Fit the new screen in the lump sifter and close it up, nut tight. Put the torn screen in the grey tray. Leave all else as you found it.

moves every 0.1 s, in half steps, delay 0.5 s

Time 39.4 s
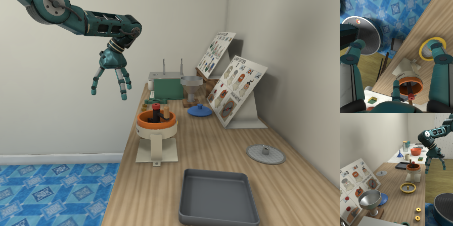C521 R444557452500600500600500505148t500416653i573542653m427542653e417486406

hold
R503500502501496498500t500506500i495497500m505497500
R511498504506490494500t500512500i490494500m510494500
R521496508510482490500i490494500m510494500
R529496510512474486500t500509500i491495500m509495500
R532496512512470484500t500506500i491495500m509495500
R535494511512468484500t500505500i491495500m509495500
R533492510512466484500t500505500i491495500m509495500
R532490509511466485500t500507500i491495500m509495500
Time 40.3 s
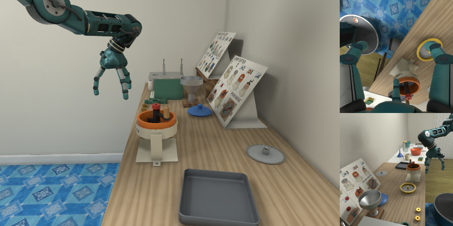C521 R445556453503600503599497510135t500424653i565538653m435538653e417486406

R531490506509466484500t500508500i490495500m510495500
R531488506507466483500t500508500i490494500m510494500
R528488504506466485500t500508500i490494500m510494500
R527488502505466487500t500508500i490494500m510494500
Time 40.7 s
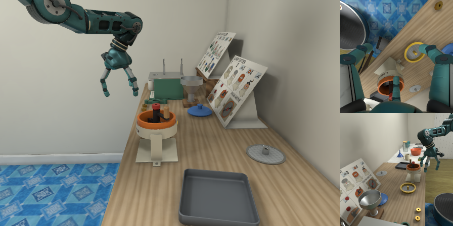C521 R453555456512598514594484531113t500433653i555532653m445532653e417486406

R526488499503464488500t500508500i490494500m510494500
R525486496501464487500t500508500i489494500m511494500
R526486494500464488500t500511500i489494500m511494500
R526486492499464490500t500512500i494496500m506496500
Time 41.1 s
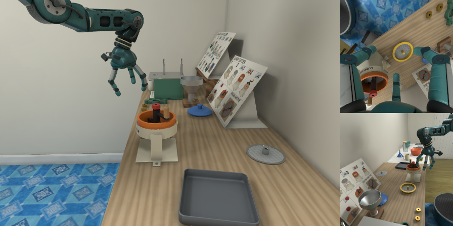C521 R459553457518595524580472552090t500442653i544525653m456525653e418485406

R525486489499464490500t500512500i495497500m505497500
R522486485497464489500t500513500i496498500m504498500
R523486481494464490500t500506498i491495497m509495497
R522484478492464491500t500520492i473485486m527485486
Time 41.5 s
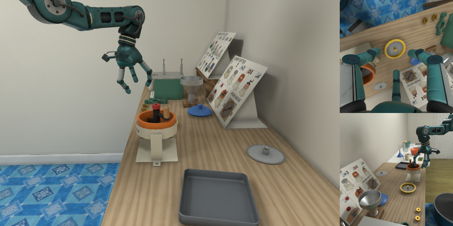C521 R465550457519593531561464571065t500452653i532519653m468519653e418485405

R521484475491464492500t500504500i501500500m499500500
R521486471490464494500t500513496i488493494m512493494
R523486467487466495500t500494504i514508506m486508506
R523484465484466495500
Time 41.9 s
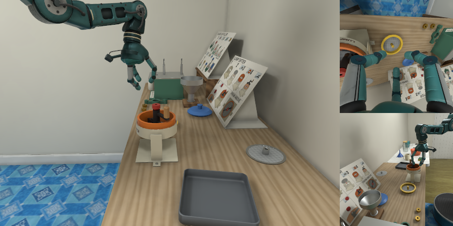C521 R470547455517592535537462585045t500467653i526515653m474515653e419485404

R521482459483466497500i512507505m488507505
R520482454482466499500
R519482451479468500500
R519480447479468500500
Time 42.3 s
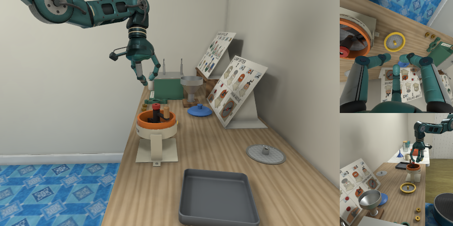C521 R475544449512594532511467594018t500479649i513508648m487508648e420485403

R520478442478470501500
R518476437475472504500
R515478442476476505500
R510482455482482503500
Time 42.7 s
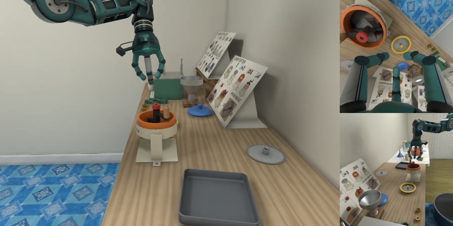C521 R479540440507597522486479597039t500472652i524514652m476514652e422485402

R507490472487488502500
R503496488
hold
hold
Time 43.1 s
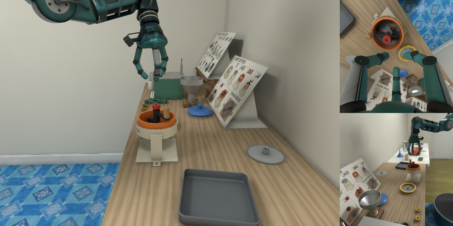C521 R483535427502600507466494594040t500472652i525514653m475514653e424485400

R500504500500502500500
R501522498500506500500
R502544497500512500500
R502570492500520500500
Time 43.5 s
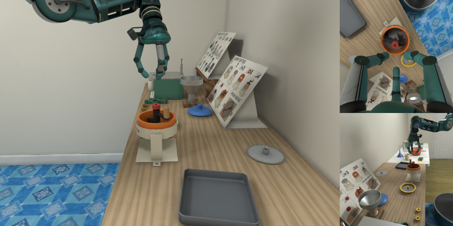C521 R484533421500600500459500591040t500472652i525514653m475514653e424485399

R503588490501526498500
R502586492501522498500
R502572497500514500500
R501548498500508500500
R500528500
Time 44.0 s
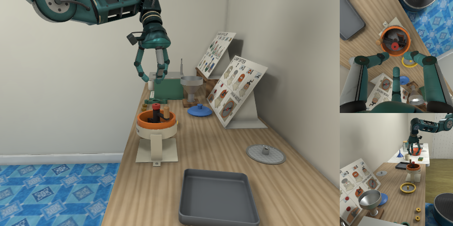C521 R484538421500600500463500593040t500472652i525514653m475514653e425485399

R500514500
hold
R498500499
Rt500503500i497498500m503498500
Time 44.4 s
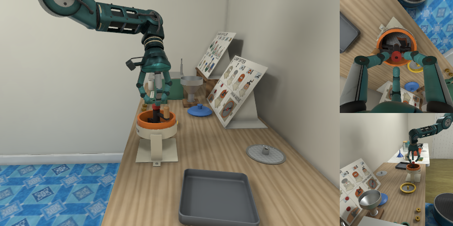C521 R485556419500600500478500597040t500472652i525514653m475514653e429480400

Rt500505500i493496500m507496500
Rt500505500
Rt500505500
Rt500505500i496498500m504498500
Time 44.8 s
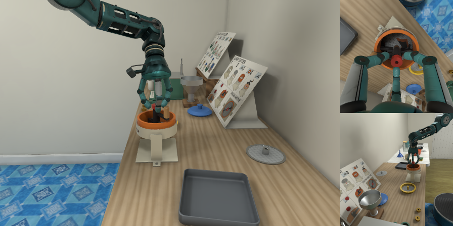C521 R485560419500600500479500598040t500472652i525514653m475514653e431477402

Rt500501499i498499499m502499499
Rt500509496i487492494m512493494
Rt500517491i477487486m522487486
Rt500521489i472484481m526485482
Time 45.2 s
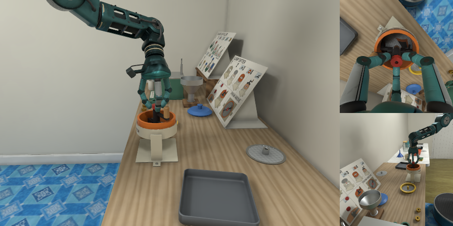C521 R485559419500600500479500598032t500476652i521512653m479512653e431478402

hold
Rt500521489i472484481m526485482
Rt500523486i469482477m529483478
Rt500526484i466480473m532481474
Rt500527483i465480471m534481472
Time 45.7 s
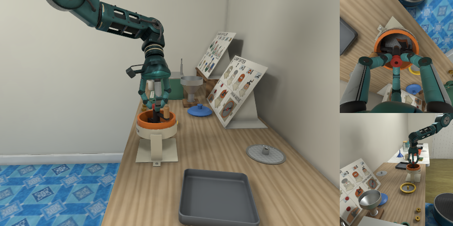C521 R485560419500600500479500598021t500481651i517510652m484509652e431478402

Rt500527484m534481473
hold
R502496501
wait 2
R502496501502476501500
R502496501500450500500
R500496500501420498500
R500496500501398498500
R500496500501386498500
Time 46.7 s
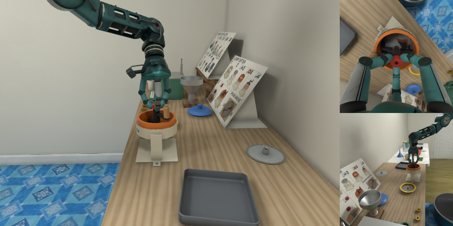C521 R485560419500600500479500598020t500481651i516510652m485509651e431477402

R500496500500386500500t500524486i467481475m531482477
R500496500501388498500t500525485i466480473m532482475
R503496499501392498500t500522488i470483479m528484480
R503496499501410498500t500509496i487493494m512493494
